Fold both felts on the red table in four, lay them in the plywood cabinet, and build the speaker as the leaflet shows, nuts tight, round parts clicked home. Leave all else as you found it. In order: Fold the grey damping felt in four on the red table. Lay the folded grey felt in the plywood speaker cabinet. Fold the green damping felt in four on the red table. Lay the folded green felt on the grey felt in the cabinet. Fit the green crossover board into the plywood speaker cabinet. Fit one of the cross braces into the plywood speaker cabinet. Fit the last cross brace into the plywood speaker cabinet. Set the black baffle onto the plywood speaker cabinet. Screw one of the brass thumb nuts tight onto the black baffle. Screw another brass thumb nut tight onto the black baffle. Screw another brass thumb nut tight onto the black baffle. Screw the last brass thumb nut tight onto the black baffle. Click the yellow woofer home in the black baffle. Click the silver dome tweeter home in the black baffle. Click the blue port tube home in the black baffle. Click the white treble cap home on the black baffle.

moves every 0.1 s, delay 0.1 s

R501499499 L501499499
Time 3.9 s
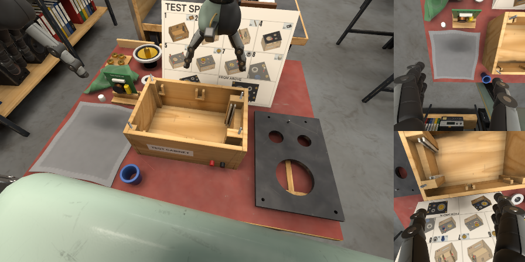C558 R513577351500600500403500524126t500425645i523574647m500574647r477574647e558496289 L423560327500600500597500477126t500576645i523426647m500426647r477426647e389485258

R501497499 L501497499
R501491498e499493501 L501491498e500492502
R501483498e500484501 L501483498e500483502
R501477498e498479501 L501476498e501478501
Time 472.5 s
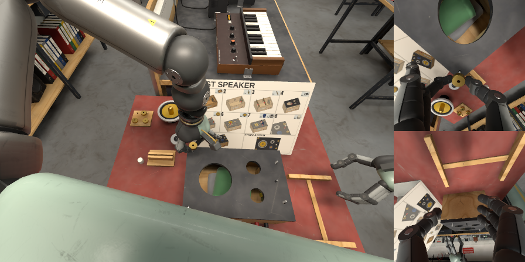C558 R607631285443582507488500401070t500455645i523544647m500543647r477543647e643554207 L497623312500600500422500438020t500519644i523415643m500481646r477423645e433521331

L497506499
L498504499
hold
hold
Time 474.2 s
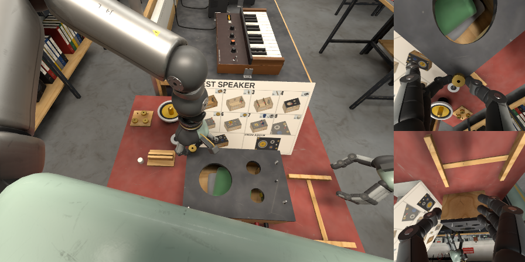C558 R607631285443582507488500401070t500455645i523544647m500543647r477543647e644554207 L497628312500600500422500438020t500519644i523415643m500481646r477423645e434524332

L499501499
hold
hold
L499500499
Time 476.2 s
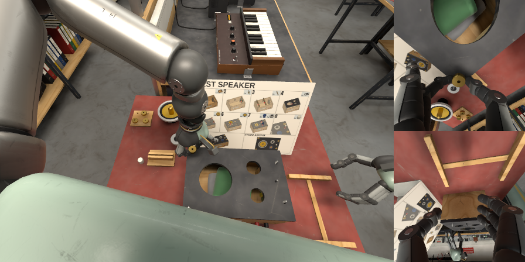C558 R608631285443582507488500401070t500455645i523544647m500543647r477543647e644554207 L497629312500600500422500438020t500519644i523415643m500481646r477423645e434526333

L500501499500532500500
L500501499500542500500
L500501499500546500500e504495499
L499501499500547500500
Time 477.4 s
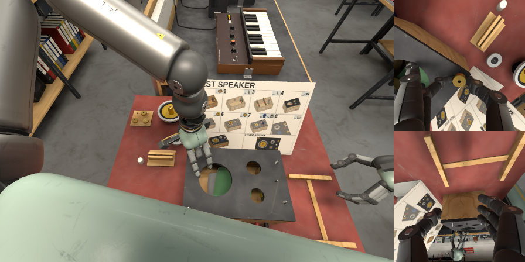C558 R607631285443582507488500401070t500455645i523544647m500543647r477543647e644554207 L497629312500600500462500592020t500520644i523415643m500482645r477423645e437519330

L499501498500547500500
L499501498500547500500
L499501498499546500500
L499501498499545500500e503495498
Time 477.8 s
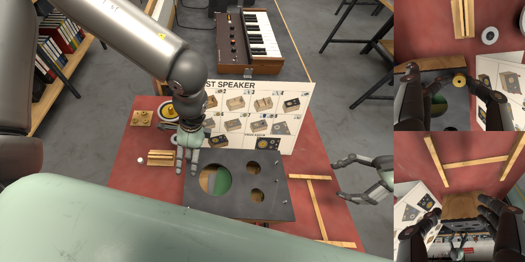C558 R607631285443582507488500401070t500455645i523544647m500543647r477543647e643554207 L497629312500600501531500595020t500520644i523415643m500482645r477423645e438517329

L499501498500537500500
L499500498500527500500
L499501498499515500500
hold
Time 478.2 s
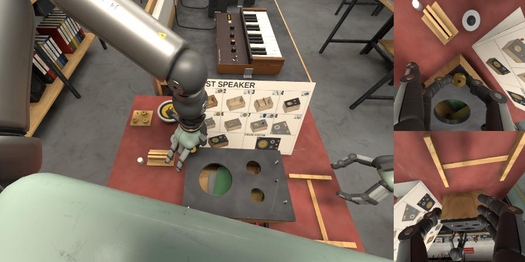C558 R607630285443582507488500401070t500455645i523544647m500543647r477543647e643554207 L497629312500600501576500565020t500519644i523415643m500482645r477423645e439515329

hold
L499501498500510500500
L499501498500522500500
L499501498500534500500e504496499
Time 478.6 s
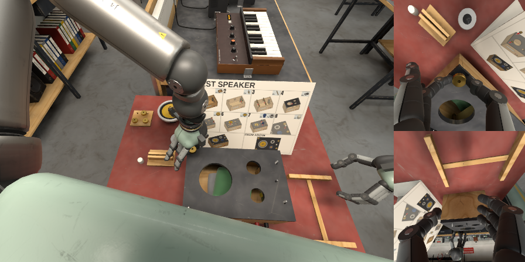C558 R607630285443582507488500401070t500455645i523544647m500543647r477543647e644554207 L497629312500600500582500558020t500519644i523415643m500482645r477423645e439515329

L498501498500543500500
L498501498499548500500e504494497
L498500498499549500500
L498500498500549500500
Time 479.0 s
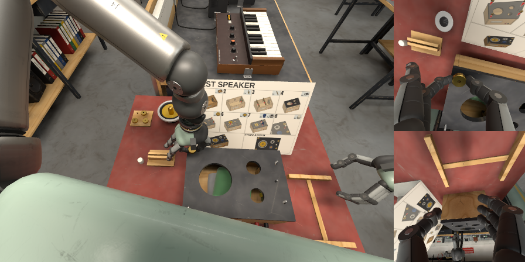C558 R607631285443582507488500401070t500455645i523544647m500543647r477543647e643554207 L497629312500600500600500502020t500519644i523415643m500482645r477423645e440512327

L498501498500549500500e505495498
L498501498499548500500
L498500498499548500500
L498500498500548500500e505494497
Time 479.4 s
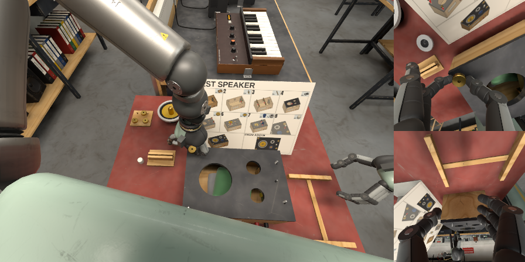C558 R607630285443582507488500401070t500455645i523544647m500543647r477543647e643554207 L497629312500600500576500435020t500519644i523415643m500481645r477423645e441510326

L498501498500548500500
L498500498500548500500
L498500499499546500500e505494497
L498501499499539500500
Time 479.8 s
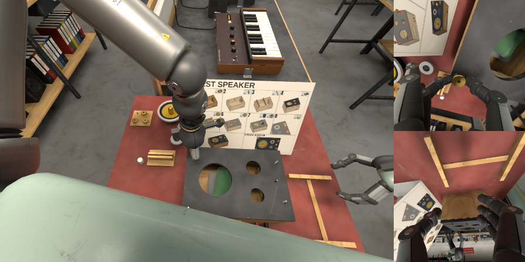C558 R607631285443582507488500401070t500455645i523544647m500543647r477543647e643554207 L497629312500600500515500401020t500519644i523415643m500481646r477423645e442508325

L498500499500528500500
L498500499500514500500
L498500499500505500500
hold
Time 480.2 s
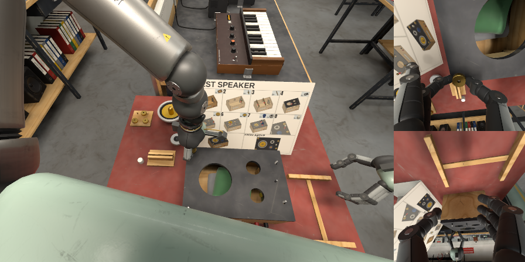C558 R607631285443582507488500401070t500455645i523544647m500543647r477543647e643554207 L497630312500600500472500404020t500519644i523415643m500481646r477423645e444506324

hold
Lt500484494i500497498m500523490
L498499499t500495499i500499499m500508498
Lt500501500i500499500m500500501
L498499499500496500500m500500499
L498499500500477500500i500498499m500500499
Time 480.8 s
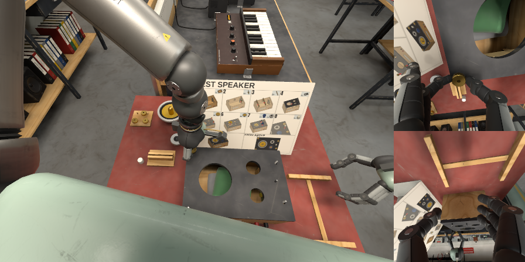C558 R607631285443582507488500401070t500455645i523544647m500543647r477543647e643554207 L497630312500600500472500404023t500521645i523416643m500479647r477423645e444506324

L498500500500457500500t500501499m500500499e497505503
L499500499501447500500t500504500i500498499m500498500r500497499
L500499499501446500500t500505500i500498499m500497500
L500499499500445500500i500497498m500498500r500496498e496507504
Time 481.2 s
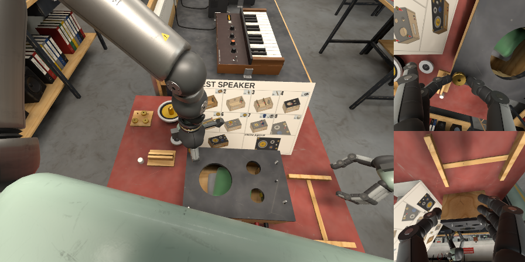C558 R607631285443582507488500401070t500455645i523544647m500543647r477543647e644554207 L497630312500600500534500406028t500523645i523414642m500478646r477421644e443508325

L500500499500445500500i500493495r500488493
L499500499501446500500i500492494m500499500r500484490
L499499500501446500500i500487490m500499501r500484490e497506503
L499499500501446500500i500488491r500488492
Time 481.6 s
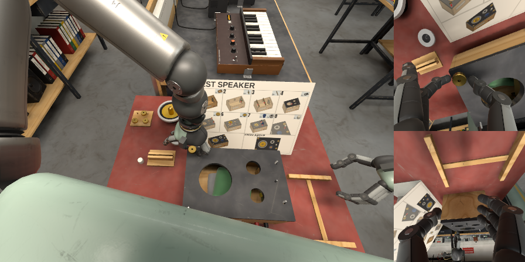C558 R607631285443582507488500401070t500455645i523544647m500543647r477543647e643554207 L497630312500600500592500461032t500526645i523410640m500476646r477408637e440511327

L499500499501445500500r500493495
L499500498500446500500i500496497r500497497e497506503
L499499499500446499500i500496496r500498498
L499499500501446500500
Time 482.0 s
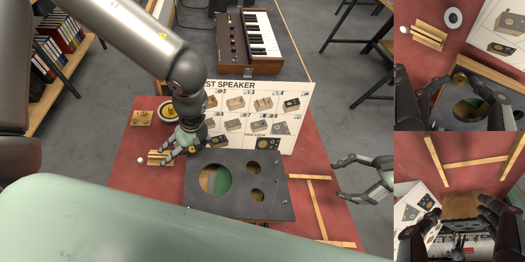C558 R607631285443582507488500401070t500455645i523544647m500543647r477543647e643554207 L497629312500600500591500541033t500526645i523401632m500475647r477400631e439513328

L498500499500446500500e498507503
L499500499500446500500r500496496
L499499499500445500500e499505502
L499499499501445500500
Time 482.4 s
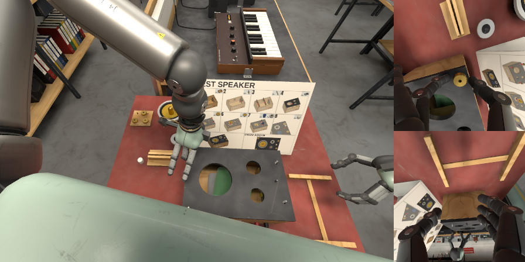C558 R607631285443582507488500401070t500455645i523544647m500543647r477543647e643554207 L497629312500600500532500595033t500526645i523398629m500475647r477400631e437516329

L499500499501445500500r500498498
L499500499500445500500e498507503
L499499500500446500500
L499499499500446500500
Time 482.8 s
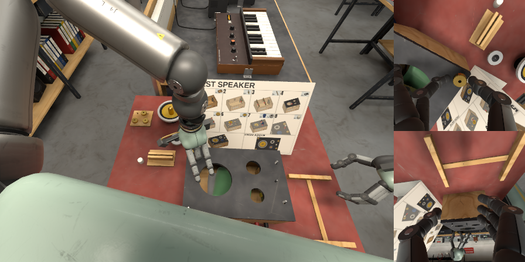C558 R607631285443582507488500401070t500455645i523544647m500543647r477543647e643554207 L497629312500600500452500587033t500526645i523398629m500475647r477400632e436519330

L499500499500446500500e498506502
L499500499501445500500
L499499499501446500500
L499499499500446500500e498506502
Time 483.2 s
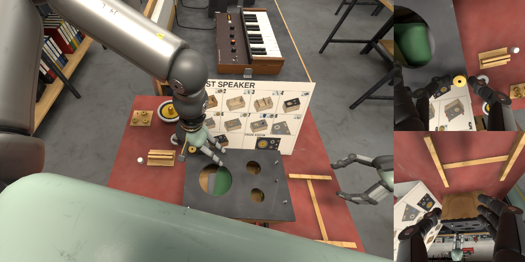C558 R607631285443582507488500401070t500455645i523544647m500543647r477543647e643554207 L497629312500600500403500525033t500526645i523398629m500475647r477401632e436522331

L498500499500445500500
L498500499501445500500e498505502
L499500499501449500500
L499499499500468500500
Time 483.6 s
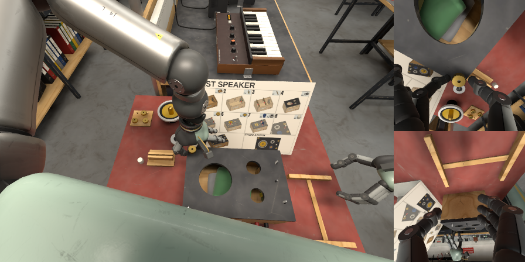C558 R607630285443582507488500401070t500455645i523544647m500543647r477543647e644554207 L497629312499600500416500446033t500526645i523398629m500475647r477401632e435524332

L499499499500488499500
hold
hold
Lt500499500m500502500
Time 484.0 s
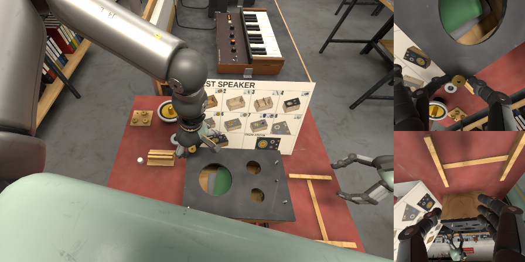C558 R607630285443582507488500401070t500455645i523544647m500543647r477543647e644554207 L497629312500600500428500431033t500526645i523398629m500475647r477401632e434525332

Lt500495500m500506500
Lt500492500m500509500
Lt500490500m500505500
Lt500495500m500500499
Lt500495498i500501501m500511496
Lt500485493i500504503m500529487r500500499
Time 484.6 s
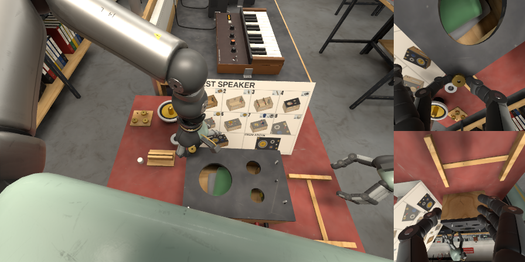C558 R607630285443582507488500401070t500455645i523544647m500543647r477543647e643554207 L497629312500600500427500431024t500520645i523398629m500479647r477401632e434525332

Lt500474487i500506505m500543476r500503502
L499499500500502500500t500472485i500506505m500545472r500505504
L498499499500511500500t500471485i500506505r500504503
L498499499500522500500i500507505r500503502e502495499
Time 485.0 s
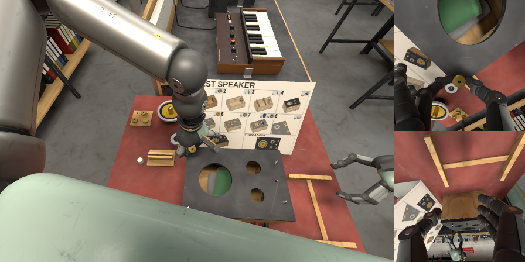C558 R607630285443582507488500401070t500455645i523544647m500543647r477543647e643554207 L497629312500600500425500434020t500519644i523404634m500482646r477408638e434525332

L498499499500535500500i500507504r500502501
L499499499500546500500i500507504
L499499499500550500500i500507504r500499499e504494498
L499499500500551500500i500506503
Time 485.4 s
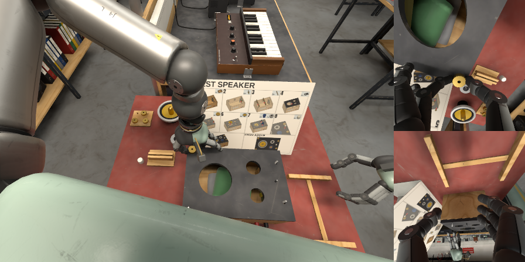C558 R607631285443582507488500401070t500455645i523544647m500543647r477543647e643554207 L497630312500600500401500485020t500519644i523412639m500482646r477414642e434524332

L499499500500551500500i500506503
L499499499500552500500i500505503e505493497
L499499499500552500500
L500499499500551500500i500504502
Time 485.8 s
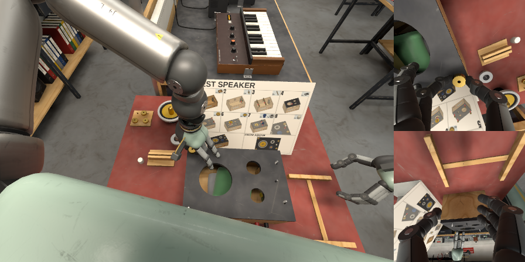C558 R607631285443582507488500401070t500455645i523544647m500543647r477543647e644554207 L497629312500600500419500558020t500519644i523419643m500482646r477416643e436521331

L500499499500551500500e504494498
L500499499500551500500
L500499499500552500500
L500499499500551500500e505493497
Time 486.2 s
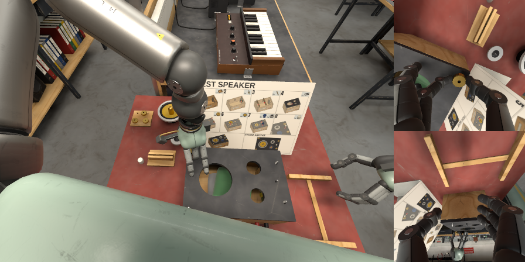C558 R608631285443582507488500401070t500455645i523544647m500543647r477543647e644554207 L497630312500600500482500598019t500519644i523422644m500482646r477416643e437519330

L499499498500551500500
L500499498500551500500
L499499498500551500500
L499499498500551500500e504493497
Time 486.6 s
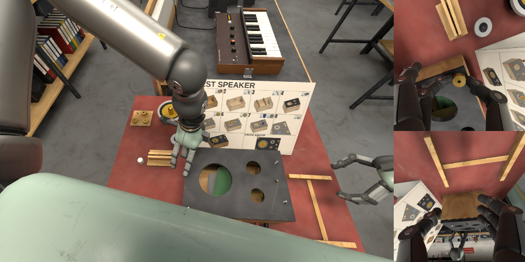C558 R607631285443582507488500401070t500455645i523544647m500543647r477543647e644554207 L497630312500600500556500583019t500519644i523422644m500482646r477416643e438516329

L499499498500551500500
L499498497500551500500
L499499498499551500500e503493497
L499499498499552500500
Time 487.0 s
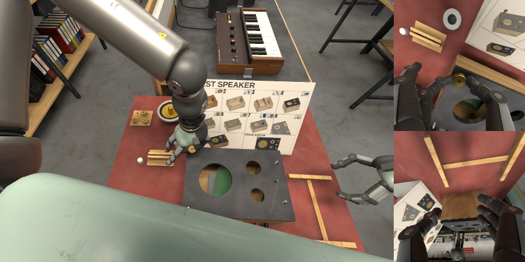C558 R607630285443582507488500401070t500455645i523544647m500543647r477543647e643554207 L497629312500600500598500521019t500519644i523422644m500482646r477416643e439514328

L498498497500552500500
L498499497500552500500e503493498
L498499498499551500500
L498498498499551500500
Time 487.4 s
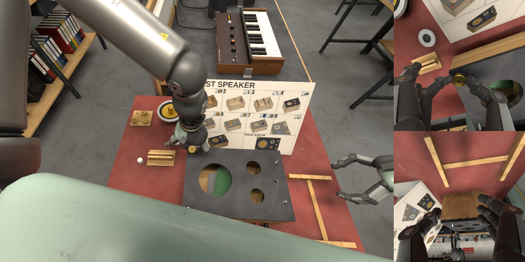C558 R607631285443582507488500401070t500455645i523544647m500543647r477543647e643554207 L497630312500600500584500446020t500519644i523422644m500482646r477416643e441511326

L497498498500551500500e503493496
L497499498500551500500
L497499498499552500500e504492496
L497498499499550500500
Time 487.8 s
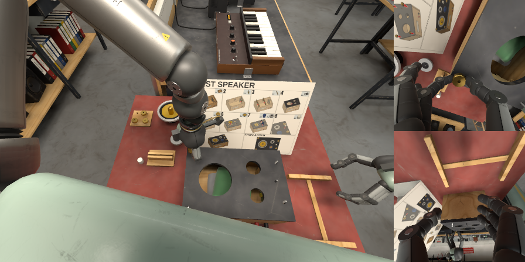C558 R607631285443582507488500401070t500455645i523544647m500543647r477543647e643554207 L497630312500600500523500403020t500519644i523422644m500482646r477416643e442508325

L497498499500541500500
L497498499500528500500
L497498499500515500500
L497498499500505500500
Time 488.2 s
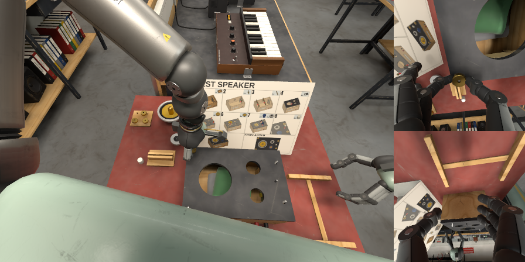C558 R607631285443582507488500401070t500455645i523544647m500543647r477543647e643554207 L497630312500600500470500405020t500519644i523422644m500482646r477416643e443506324

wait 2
Lt500485494m500524490r500498499
Lt500500499m500501500r500499500
Lt500501500m500499500
hold
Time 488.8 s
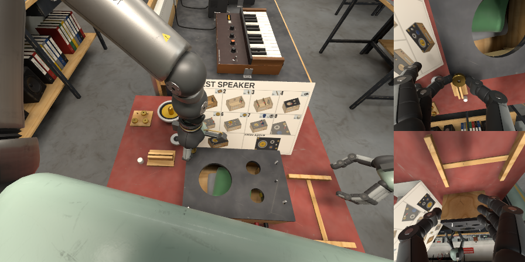C558 R607631285443582507488500401070t500455645i523544647m500543647r477543647e643554207 L497630312500600500468500405022t500520644i523422644m500481647r477416643e443506324

Lt500501500m500501499r500501500
L499500500500500500500i500498499m500500499r500499500
Lt500505500i500494497m500496499r500497498
Lt500507500i500485492r500489493
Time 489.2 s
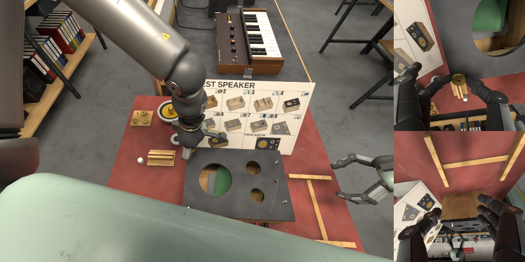C558 R607631285443582507488500401070t500455645i523544647m500543647r477543647e643554207 L497629312500600500468500405025t500522645i523422644m500479647r477416643e443506324

Lt500505500i500484491r500488492
Lt500502500i500488492r500490493
Li500490492r500494495
Li500493494r500495496
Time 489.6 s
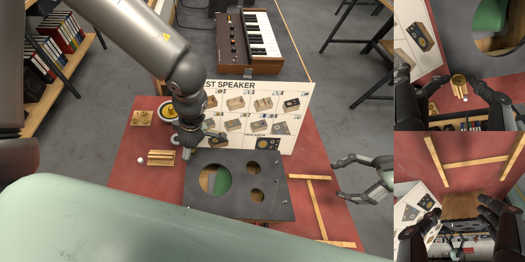C558 R607631285443582507488500401070t500455645i523544647m500543647r477543647e643554207 L497629312500600500468500405034t500527645i523406636m500475646r477405635e444506324

L498499499500488500500i500494496
L498499499500466500500r500496497e499503501
L499500499500450500500r500496496
L499499499500445500500r500497497
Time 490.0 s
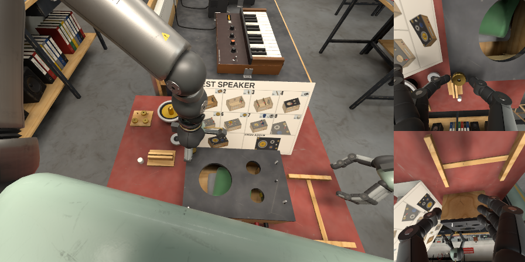C558 R607631285443582507488500401070t500455645i523544647m500543647r477543647e643554207 L497629312500600500491500400035t500527645i523398629m500475646r477400632e443506324

L499499499501446500500r500496497e497506504
L499500499501446500500r500497498
L500500499501446500500r500497497
L499500499500445500500r500499499e497506503
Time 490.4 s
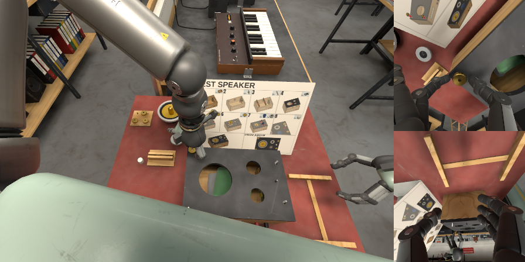C558 R607631285443582507488500401070t500455645i523544647m500543647r477543647e643554207 L497629312500600500567500426035t500527645i523398629m500475646r477398630e441510326

L499499499500446500500
L499499499501446500500r500498498
L499499499501445500500e497507504
L498500499500445500500
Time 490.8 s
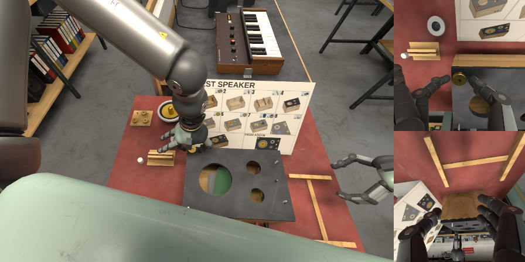C558 R607630285443582507488500401070t500455645i523544647m500543647r477543647e643554207 L497629312500600500600500499035t500527645i523398629m500475646r477399631e440512328

L499500500500445500500e497506503
L499500499501445500500r500497497
L499499499501445500500
L499499499500446500500e497506503
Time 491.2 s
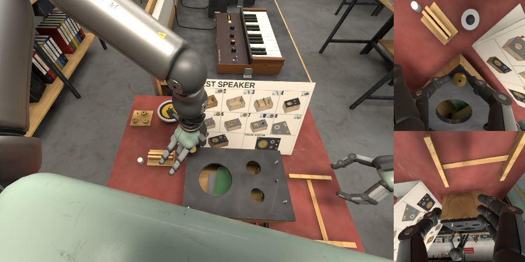C558 R607631285443582507488500401070t500455645i523544647m500543647r477543647e644554207 L497629312500600500568500573035t500527645i523398629m500475646r477399631e438515329

L499499500500446500500
L499500499501445500500e499506503
L499500499501445500500
L499499499500446500500e498505502
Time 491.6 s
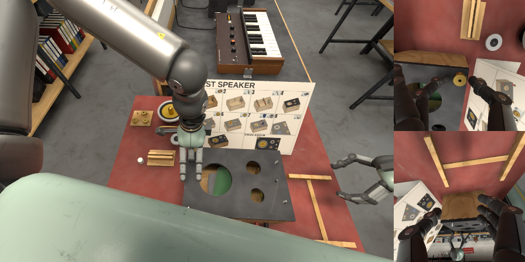C558 R607631285443582507488500401070t500455645i523544647m500543647r477543647e644554207 L497629312500600500492500600035t500527645i523398629m500475646r477399631e437518330

L499499499500445499500
L499500499501445500500
L498500499500446500500e501506501
L499499499500445500500
